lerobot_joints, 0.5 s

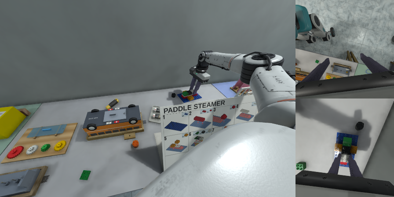R joints 90 66 -110 43 -75 76 -101, 452 -656 48, 0 0 -100, 97 -24 0, 31. L joints 39 121 -17 121 -56 97 -162, 254 432 304, 0 0 -100, 0 100 0, 128. Torso joints 356. Base. Head -33 43. Camera 139 -45 530, 61 -40 -68, -55 -84 0
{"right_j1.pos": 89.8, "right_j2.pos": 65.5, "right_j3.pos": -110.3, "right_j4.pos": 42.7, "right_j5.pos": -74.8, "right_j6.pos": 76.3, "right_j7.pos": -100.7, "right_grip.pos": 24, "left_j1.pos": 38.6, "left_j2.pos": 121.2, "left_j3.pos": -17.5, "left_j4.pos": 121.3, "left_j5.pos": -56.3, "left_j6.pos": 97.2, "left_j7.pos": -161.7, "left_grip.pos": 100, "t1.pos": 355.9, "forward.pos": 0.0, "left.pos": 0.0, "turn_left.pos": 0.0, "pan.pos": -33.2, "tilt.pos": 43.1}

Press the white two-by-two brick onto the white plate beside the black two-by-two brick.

{"right_j1.pos": 89.8, "right_j2.pos": 65.7, "right_j3.pos": -110.3, "right_j4.pos": 43.0, "right_j5.pos": -74.9, "right_j6.pos": 76.3, "right_j7.pos": -100.6, "right_grip.pos": 37, "left_j1.pos": 38.6, "left_j2.pos": 121.2, "left_j3.pos": -17.5, "left_j4.pos": 121.3, "left_j5.pos": -56.3, "left_j6.pos": 97.2, "left_j7.pos": -161.7, "left_grip.pos": 100, "t1.pos": 356.3, "forward.pos": 0.1, "left.pos": 0.0, "turn_left.pos": 0.0, "pan.pos": -33.1, "tilt.pos": 43.1}
